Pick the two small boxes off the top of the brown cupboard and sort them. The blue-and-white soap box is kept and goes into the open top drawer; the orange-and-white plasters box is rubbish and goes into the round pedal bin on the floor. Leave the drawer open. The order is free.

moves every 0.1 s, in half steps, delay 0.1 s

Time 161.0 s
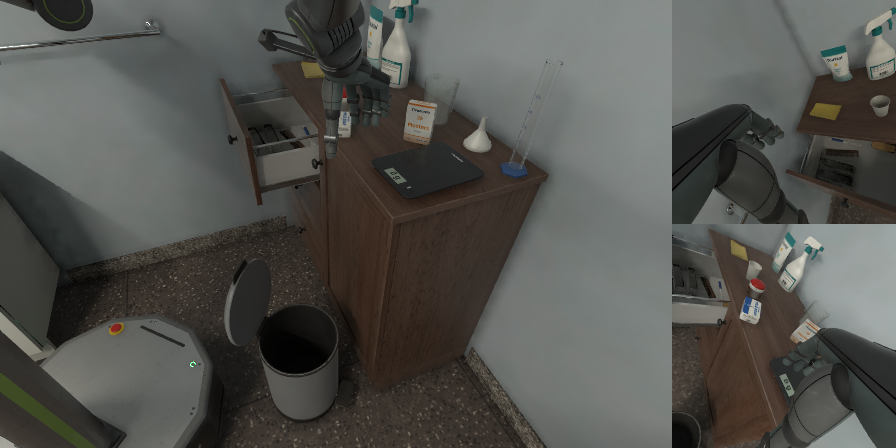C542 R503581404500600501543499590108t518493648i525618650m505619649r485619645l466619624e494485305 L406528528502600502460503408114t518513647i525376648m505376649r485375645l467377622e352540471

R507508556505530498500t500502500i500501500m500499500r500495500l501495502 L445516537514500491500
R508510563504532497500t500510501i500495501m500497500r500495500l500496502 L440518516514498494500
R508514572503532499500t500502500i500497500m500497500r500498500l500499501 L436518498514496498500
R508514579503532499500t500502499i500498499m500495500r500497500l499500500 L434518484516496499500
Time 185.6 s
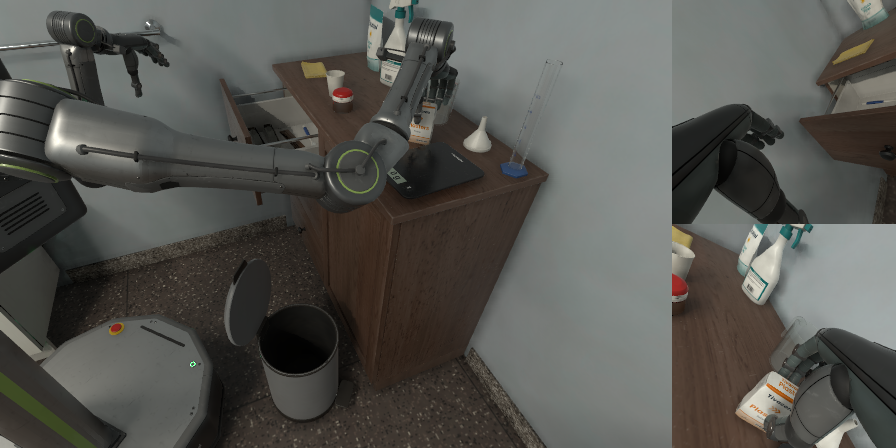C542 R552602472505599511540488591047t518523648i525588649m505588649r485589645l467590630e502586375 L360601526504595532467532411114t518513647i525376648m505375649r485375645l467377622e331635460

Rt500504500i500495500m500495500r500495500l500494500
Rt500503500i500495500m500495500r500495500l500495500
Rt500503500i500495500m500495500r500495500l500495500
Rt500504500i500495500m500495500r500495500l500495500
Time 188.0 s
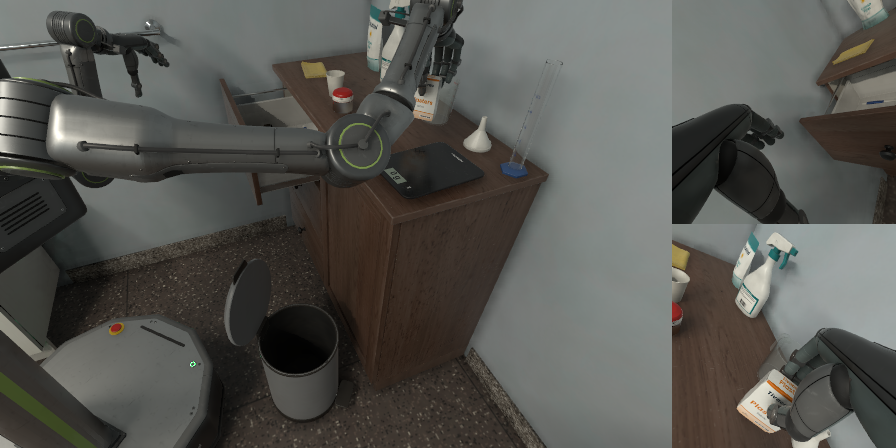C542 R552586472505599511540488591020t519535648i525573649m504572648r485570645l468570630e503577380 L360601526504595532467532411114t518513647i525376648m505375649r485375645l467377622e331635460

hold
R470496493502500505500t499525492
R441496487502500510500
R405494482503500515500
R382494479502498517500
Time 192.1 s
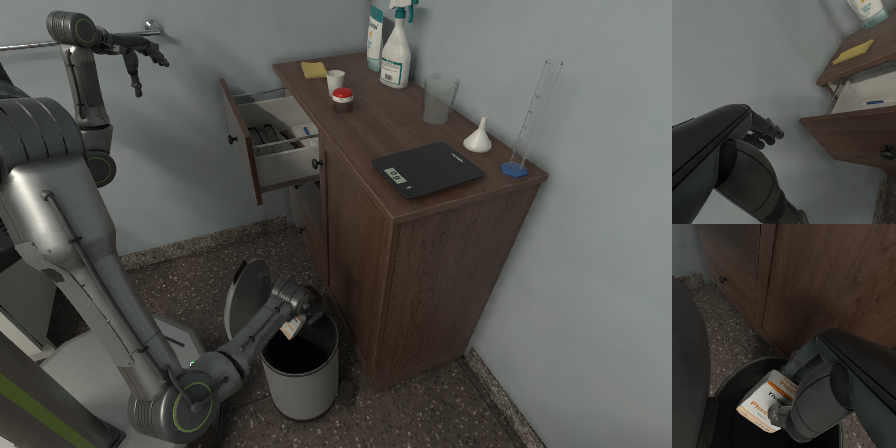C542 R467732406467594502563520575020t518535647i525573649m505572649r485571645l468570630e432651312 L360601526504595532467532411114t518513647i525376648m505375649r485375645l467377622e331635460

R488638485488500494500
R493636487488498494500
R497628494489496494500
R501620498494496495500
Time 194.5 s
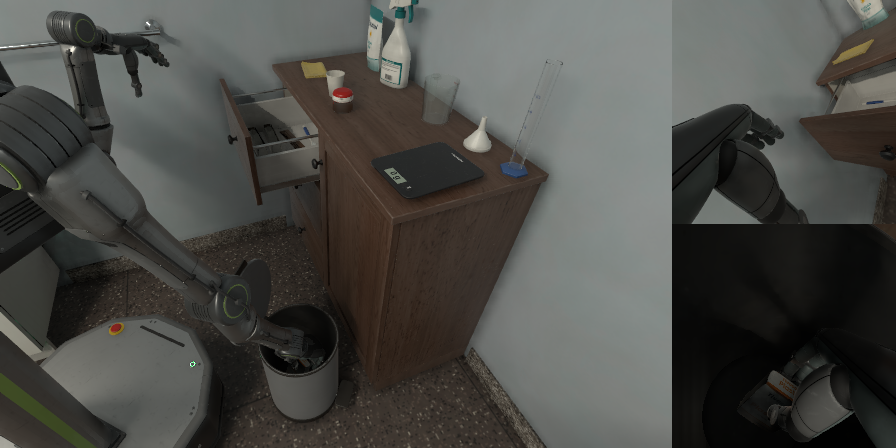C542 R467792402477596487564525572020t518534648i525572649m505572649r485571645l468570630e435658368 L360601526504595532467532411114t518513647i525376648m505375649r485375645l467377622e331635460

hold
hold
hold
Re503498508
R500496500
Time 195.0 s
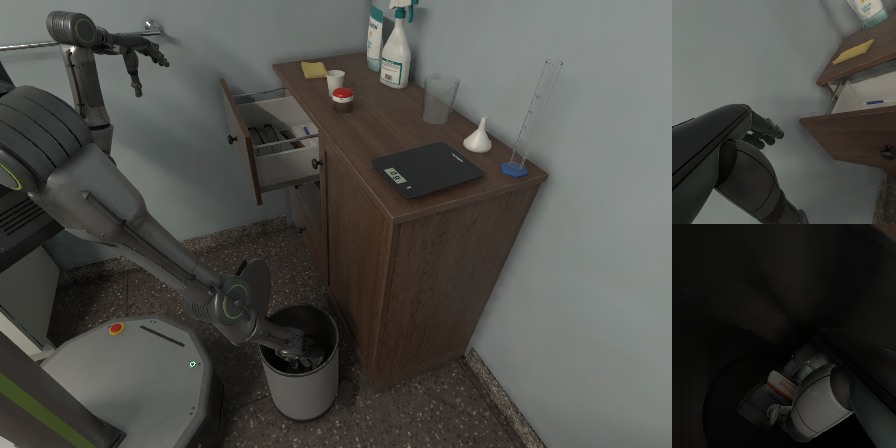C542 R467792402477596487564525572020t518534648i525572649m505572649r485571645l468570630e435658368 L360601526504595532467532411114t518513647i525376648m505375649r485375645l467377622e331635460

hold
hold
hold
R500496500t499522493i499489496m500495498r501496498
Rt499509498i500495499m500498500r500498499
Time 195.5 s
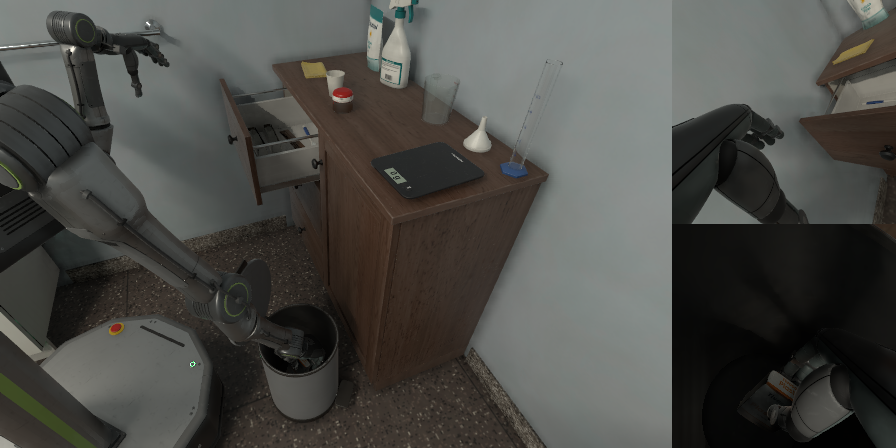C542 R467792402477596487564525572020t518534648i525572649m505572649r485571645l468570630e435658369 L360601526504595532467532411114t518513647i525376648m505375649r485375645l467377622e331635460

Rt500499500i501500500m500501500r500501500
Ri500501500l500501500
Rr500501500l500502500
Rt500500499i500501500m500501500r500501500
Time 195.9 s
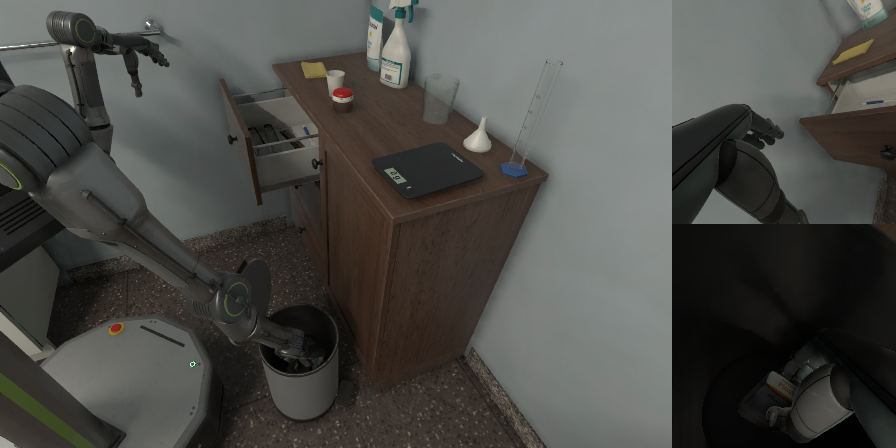C542 R468792402477596487564525572024t518531648i526573650m505573649r485572645l468570630e436658369 L360601526504595532467532411114t518513647i525376648m505375649r485375645l467377622e331635460

Rt500499500i500502500m500503500r500502500l500503500
Rt500495500i500508500m500508500r500507500l500507500
Rt500493500i500510499m500510500r500510500l499514500
Rt500492500i500511500m500511500r500511500l499516500
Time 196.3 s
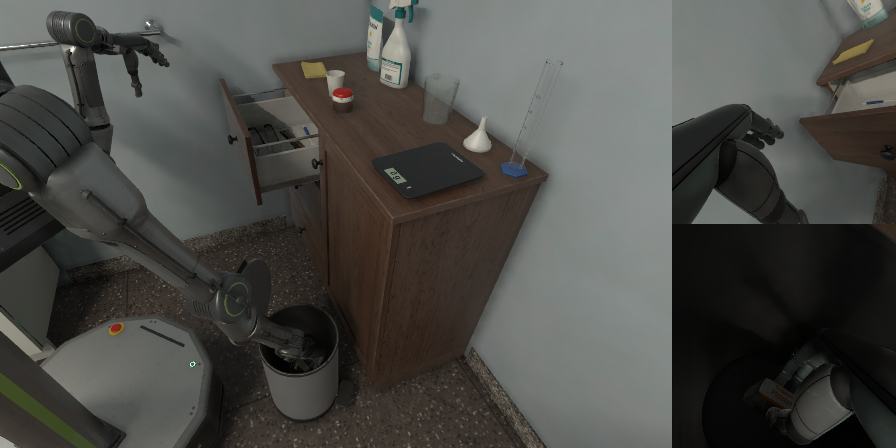C542 R468792402477596487564525572029t518530648i526577650m505577649r485575645l468575630e436658369 L360601526504595532467532411114t518513647i525376648m505375649r485375645l467377622e331635460

Rt500496500r500509500l500511500
Rt500499500
hold
R495492504504500502500
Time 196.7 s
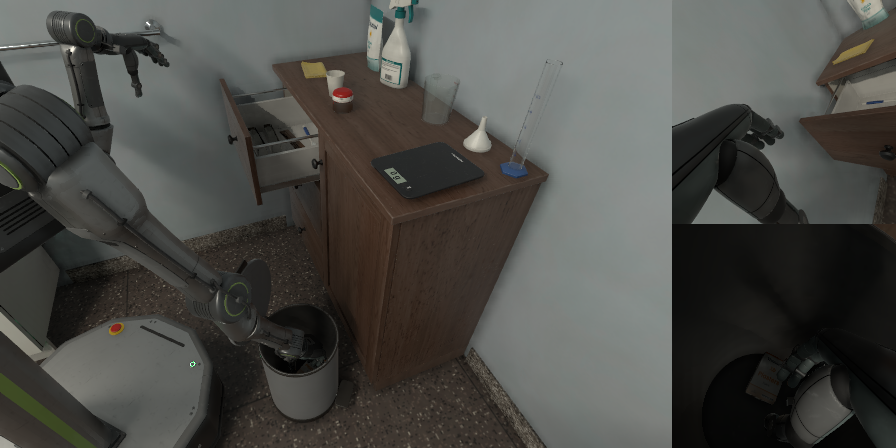C542 R468792402477596487564525572047t518523648i526588649m505588649r485587645l467590630e436658369 L360601526504595532467532411114t518513647i525376648m505375649r485375645l467377622e331635460

R492484511507498504500
R488478514508496506500
R488470510506496505500
R490464506506496505500
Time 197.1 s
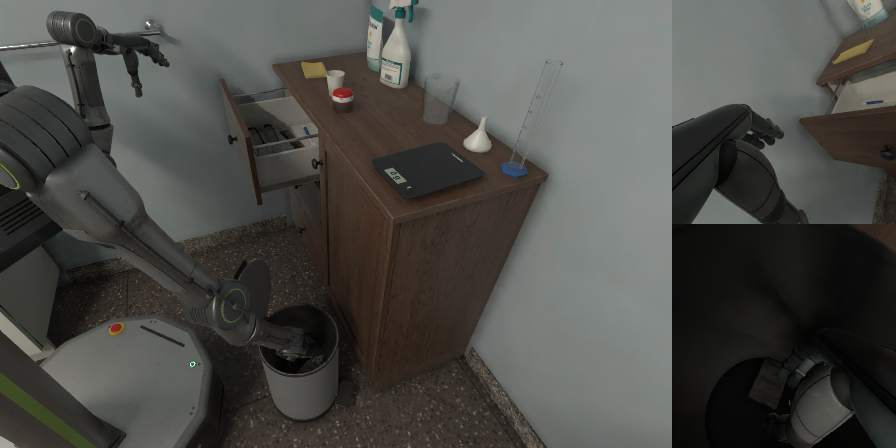C542 R467791404475596489563525574047t518523648i526588650m505588649r485588645l467590630e434659364 L360601526504595532467532411114t518513647i525376648m505375649r485375645l467377622e331635460

R494454499
R499444497
R500432500
R498414512504500505500
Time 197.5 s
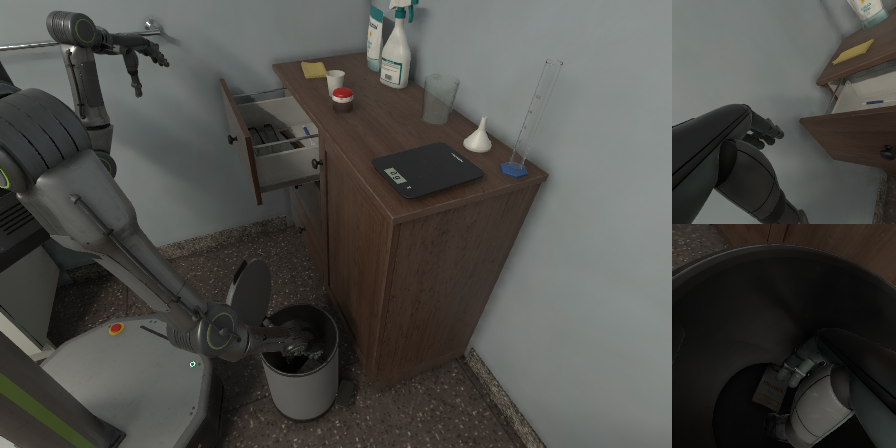C542 R466784405473596491561524576047t518523648i526588650m505588649r485588645l467590630e430660350 L360601526504595532467532411114t518513647i525376648m505375649r485375645l467377622e331635460

R497398523507500508500
R499384524505498507500
R501376519500498504500
R506372505
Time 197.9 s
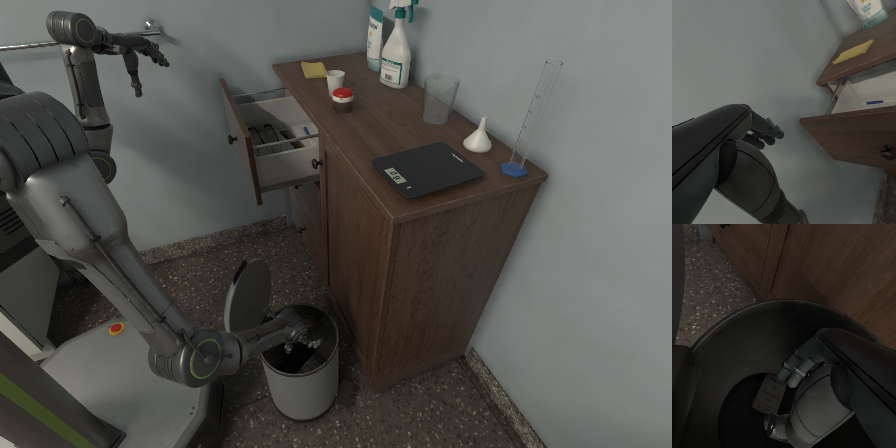C542 R466768407471595493560524576047t518523648i526588650m505588649r485588645l467590630e428660336 L360601526504595532467532411114t518513647i525376648m505375649r485375645l467377622e331635460

R511368492496500500500
R511368479496500498500
R509370473495500497500
R507378470496500498500
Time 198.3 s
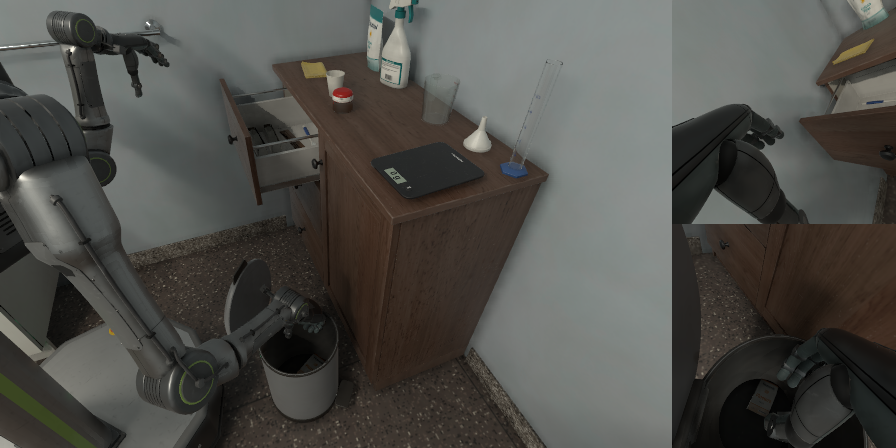C542 R467746407472595491560525576047t518524648i526588650m505588649r485588645l467590630e429656323 L360601526504595532467532411114t518513647i525376648m505375649r485375645l467377622e331635460

R505392473497500496500
R503426481
hold
R499488497499498502500
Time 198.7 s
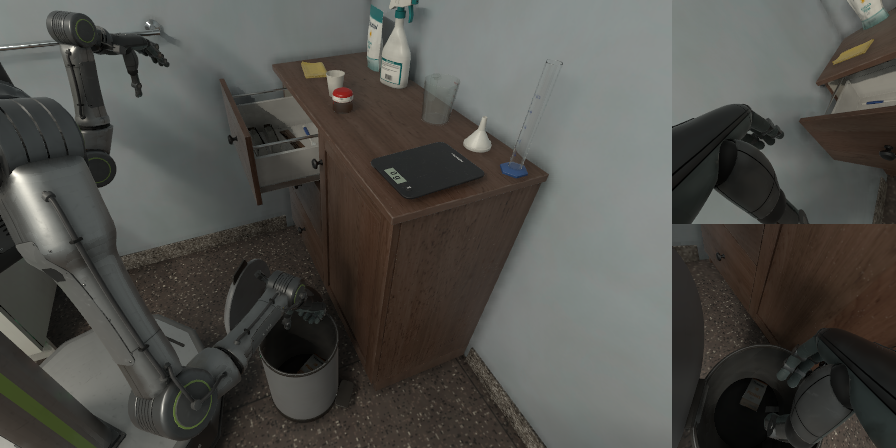C542 R469728402474596490562524575047t518524648i526588650m505588649r485588645l467590630e433651312 L360601526504595532467532411114t518513647i525376648m505375649r485375645l467377622e331635460

hold
hold
hold
hold
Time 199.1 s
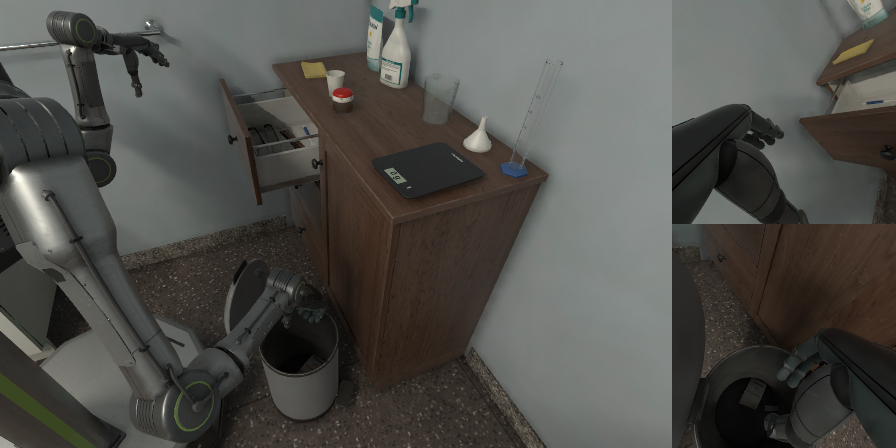C542 R469727402474596489561525575047t518524648i526588650m505588649r485588645l467590630e434650311 L360601526504595532467532411114t518513647i525376648m505375649r485375645l467377622e331635460

hold
hold
hold
hold
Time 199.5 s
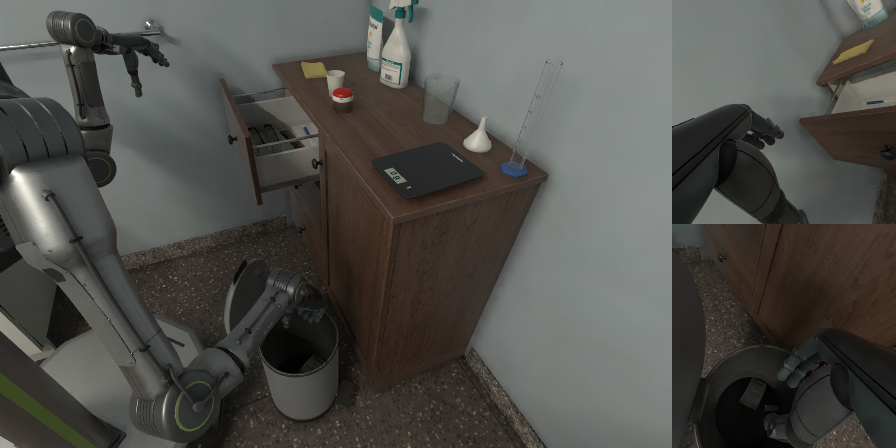C542 R469727402474596489561525575047t518524648i526588650m505588649r485588645l467590630e434650311 L360601526504595532467532411114t518513647i525376648m505375649r485375645l467377622e331635460

hold
hold
hold
hold
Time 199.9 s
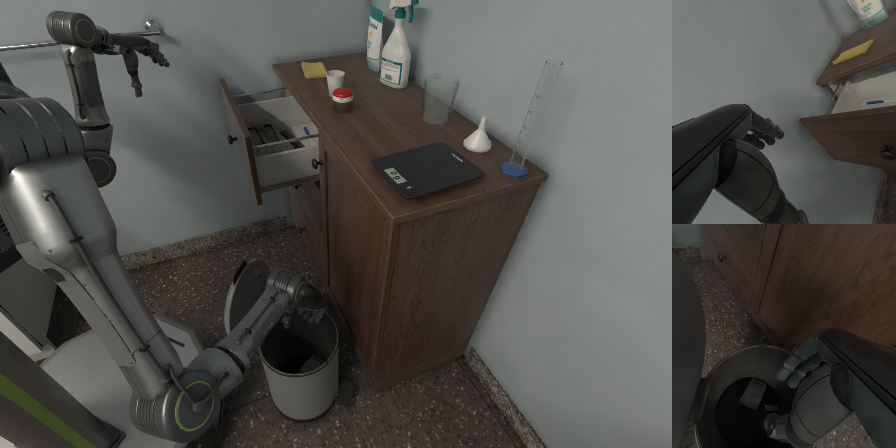C542 R469727402474596489561525575047t518524648i526588650m505588649r485588645l467590630e434650311 L360601526504595532467532411114t518513647i525376648m505375649r485375645l467377622e331635460

done
